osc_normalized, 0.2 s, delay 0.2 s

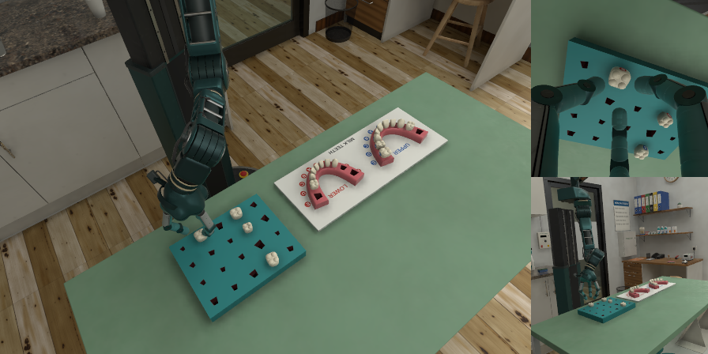R 301 -381 87, 0 0 -100, 53 85 0, 38, tips 0 -27 153, 24 14 153, -23 14 153. Base. Camera 702 -605 776, -39 48 -78, 83 56 -7

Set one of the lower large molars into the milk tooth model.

[0.000, 0.002, -0.103, 0.001, 0.002, -0.004, 0.49, 0.000, 0.000, 0.000, 0.000, 0.000, 0.000, 0.000, 0.000, 0.000, 0.000, 0.000, 0.000]
